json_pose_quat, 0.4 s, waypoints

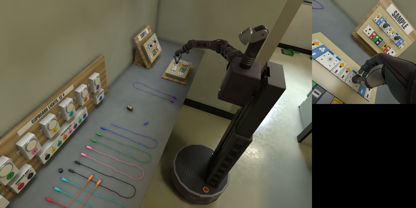R 520 -511 92, -3 0 -100, 100 2 -3, 6, tips 12 30 104, 20 49 106, 5 49 105, -8 34 55, -18 33 50. Base. Camera 215 1028 1026, 20 -69 -70, -92 -37 10
{"arm": {"position": [0.520, -0.511, 0.092], "rotation": [0.011, -0.701, -0.713, 0.007], "gripper": 0.006, "thumb": [0.012, 0.030, 0.104], "index": [0.020, 0.049, 0.106], "middle": [0.005, 0.049, 0.105], "ring": [-0.008, 0.034, 0.055], "little": [-0.018, 0.033, 0.050]}, "base": [0.000, 0.000, 0.000]}

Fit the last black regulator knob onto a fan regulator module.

{"arm": {"position": [0.512, -0.505, 0.107], "gripper": 0.038, "thumb": [0.012, 0.014, 0.104], "index": [0.020, 0.064, 0.105], "middle": [0.005, 0.065, 0.105], "ring": [-0.008, 0.034, 0.056]}}
